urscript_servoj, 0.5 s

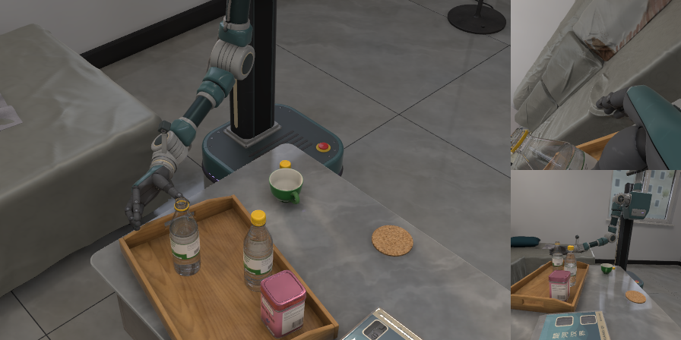R joints -2 4 71 73 122 -24 -34, 313 -647 142, 97 -24 -5, -24 -97 1, 96, tips 15 -12 123, 21 106 124, 4 106 125, -13 107 122, -28 104 102. Torso joints 523. Camera 1288 -1238 1249, -56 50 -66, 67 74 0
servoj([-0.0374, 0.0678, 1.2395, 1.2701, 2.1271, -0.4207, -0.5875])
rq_move(0)
set_thumb([0.015, -0.012, 0.123])
set_index([0.021, 0.106, 0.124])
set_middle([0.004, 0.106, 0.125])
set_ring([-0.013, 0.107, 0.122])
set_little([-0.028, 0.104, 0.102])
set_torso([0.523])

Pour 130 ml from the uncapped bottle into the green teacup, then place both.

servoj([0.1180, 0.0731, 1.2604, 1.1463, 2.1333, -0.4392, -0.7567])
set_torso([0.522])
